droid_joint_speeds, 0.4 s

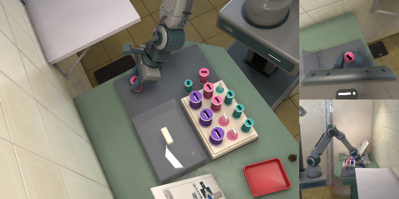R joints 39 28 37 120 -89 30 -78, 588 -131 69, 48 -32 -82, -55 -84 0, 29. Torso joints 479. Camera 781 285 874, -20 -37 -91, -70 70 -13

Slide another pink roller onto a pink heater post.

[0.13, -0.35, 0.27, 0.03, 0.70, -0.03, -0.68, 1.00, 0.000]
